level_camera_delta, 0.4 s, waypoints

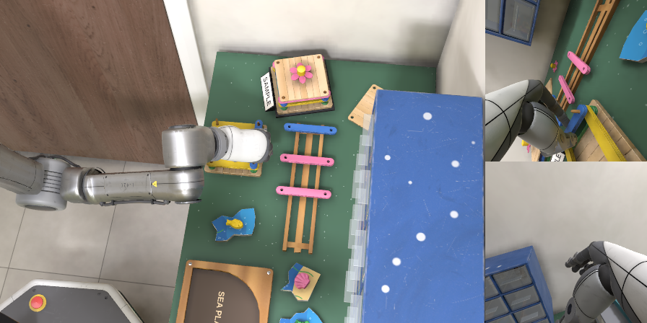R -61 951 99, 58 63 53, 76 -17 -63, 104, tips 9 -10 133, 25 112 135, 7 113 135, -11 113 131. L -68 1308 647, 8 82 56, -99 0 14, 3, tips 16 -38 134, 17 -65 135, 7 -48 68, -11 -47 60. Base. Camera 1348, -7 90 42, 100 7 0

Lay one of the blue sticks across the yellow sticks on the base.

R500500500500500500500 L500503500500500500497t499493498i501508498m500500501r500500500 B500500500
